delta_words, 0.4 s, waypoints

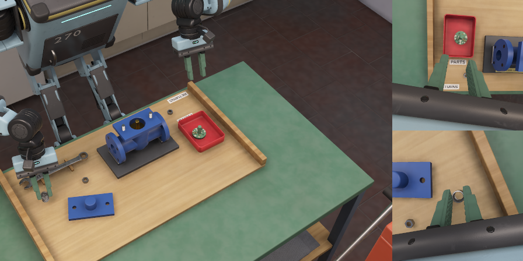R -349 1270 855, 16 91 -39, -92 0 -38, 19. L 63 1126 1204, 17 92 -35, -91 1 -42, 30. Base. Camera 1341, 4 75 66, 100 -5 0

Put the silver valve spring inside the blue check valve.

R right 88 up 88 away 77 ccw 14 close 8 L right 0 tipaway 0 B500500500
